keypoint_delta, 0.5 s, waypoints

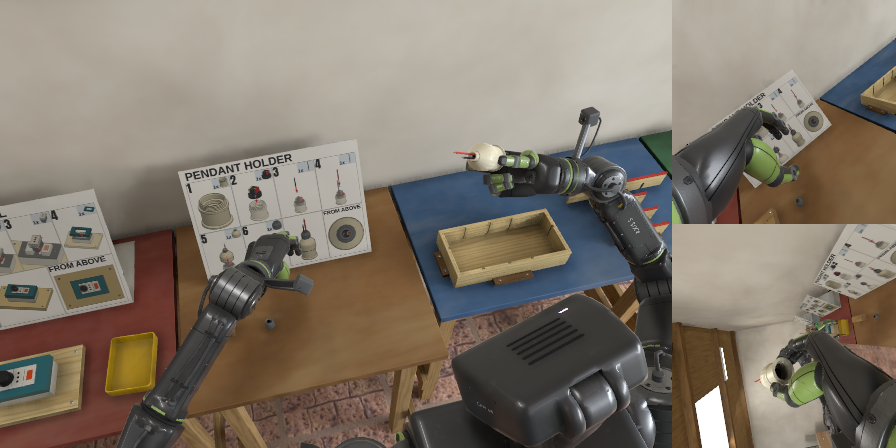R 210 597 560, -64 -61 -47, -76 43 49, 27, tips 16 25 124, 25 68 125, 6 66 125, -10 43 55, -22 42 51. L -123 858 539, 22 95 23, -5 24 -97, 50, tips 15 -14 124, 23 -80 125, 6 -80 125, -10 -40 66, -22 -39 59. Base. Camera 1137, -4 80 60, 100 4 0

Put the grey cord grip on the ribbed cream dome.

R500501499486516498517480502t502524493i497483495m500491497r500500500l501499501 L467608523474501468468517481t501500500i500500500m500500500l500500500 B500500500
